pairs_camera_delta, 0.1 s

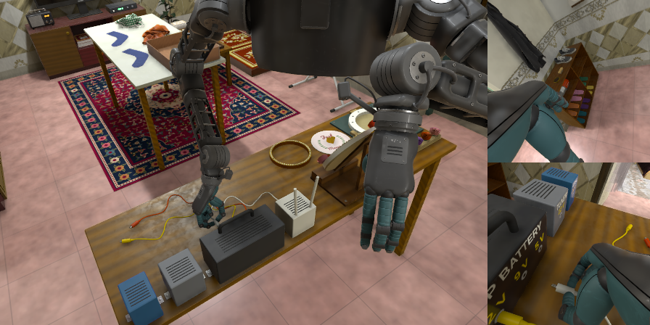R -88 198 1113, 41 80 44, -82 53 -20, 1, tips 18 35 105, 19 56 107, 7 45 63, -10 43 56. L 202 81 555, 5 77 64, 26 -63 73, 96, tips 15 12 123, 21 -106 124, 4 -106 125, -13 -107 122. Base. Camera 891, -6 -77 -64

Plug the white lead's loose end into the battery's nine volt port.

R: position x=+0 y=+1 z=-1 rotation rx=+0.0 ry=+0.1 rz=+0.0 grip=-1 thumb thumb_x=+0 thumb_y=+2 thumb_z=-1 index index_x=+0 index_y=-4 index_z=-3 middle middle_x=+0 middle_y=-1 middle_z=+1 ring ring_x=+0 ring_y=+0 ring_z=+0 | L: position x=+0 y=+0 z=+0 | base forward=+0 left=+0 turn_left=+0.0
